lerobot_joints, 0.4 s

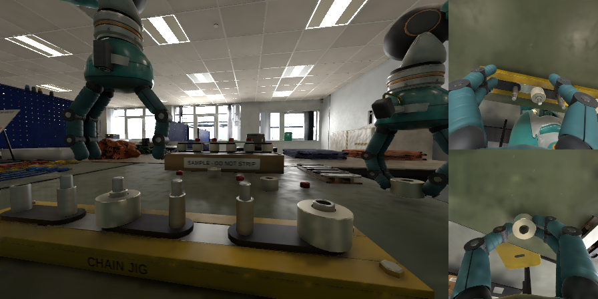R joints 126 92 -93 119 104 -82 29, 450 -292 35, 0 -1 -100, 93 38 0, 30, tips 0 -24 145, 12 23 147, -12 23 146. L joints 135 75 -87 122 -68 85 -13, 417 159 91, 1 1 -100, 4 -100 -1, 87, tips 0 52 145, 12 -51 146, -12 -52 146. Torso joints 370. Base. Camera 184 2 101, 100 3 -5, 3 -100 0
{"right_j1.pos": 125.9, "right_j2.pos": 92.1, "right_j3.pos": -93.4, "right_j4.pos": 118.7, "right_j5.pos": 103.9, "right_j6.pos": -81.8, "right_j7.pos": 29.4, "right_grip.pos": 24, "right_thumb_x.pos": 0.0, "right_thumb_y.pos": -24.1, "right_thumb_z.pos": 145.2, "right_index_x.pos": 11.5, "right_index_y.pos": 22.9, "right_index_z.pos": 146.8, "right_middle_x.pos": -11.5, "right_middle_y.pos": 23.3, "right_middle_z.pos": 146.3, "left_j1.pos": 134.9, "left_j2.pos": 75.1, "left_j3.pos": -87.3, "left_j4.pos": 122.4, "left_j5.pos": -68.2, "left_j6.pos": 85.4, "left_j7.pos": -13.5, "left_grip.pos": 69, "left_thumb_x.pos": 0.0, "left_thumb_y.pos": 52.4, "left_thumb_z.pos": 145.4, "left_index_x.pos": 11.5, "left_index_y.pos": -51.5, "left_index_z.pos": 146.5, "left_middle_x.pos": -11.5, "left_middle_y.pos": -51.5, "left_middle_z.pos": 146.2, "t1.pos": 370.0, "forward.pos": 0.0, "left.pos": 0.0, "turn_left.pos": 0.0}

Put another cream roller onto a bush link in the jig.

{"right_j1.pos": 131.2, "right_j2.pos": 83.4, "right_j3.pos": -90.3, "right_j4.pos": 124.9, "right_j5.pos": 107.9, "right_j6.pos": -82.9, "right_j7.pos": 45.7, "right_grip.pos": 12, "right_thumb_x.pos": 0.0, "right_thumb_y.pos": -14.2, "right_thumb_z.pos": 142.2, "right_index_x.pos": 11.5, "right_index_y.pos": 15.0, "right_index_z.pos": 144.6, "right_middle_x.pos": -11.5, "right_middle_y.pos": 17.1, "right_middle_z.pos": 145.1, "left_j1.pos": 132.8, "left_j2.pos": 57.4, "left_j3.pos": -90.4, "left_j4.pos": 94.9, "left_j5.pos": -70.5, "left_j6.pos": 85.4, "left_j7.pos": -6.8, "left_grip.pos": 68, "left_thumb_x.pos": 0.0, "left_thumb_y.pos": 52.1, "left_thumb_z.pos": 145.4, "left_index_x.pos": 11.5, "left_index_y.pos": -50.8, "left_index_z.pos": 146.5, "left_middle_x.pos": -11.5, "left_middle_y.pos": -50.8, "left_middle_z.pos": 146.3, "t1.pos": 369.7, "forward.pos": 0.0, "left.pos": 0.1, "turn_left.pos": 0.0}
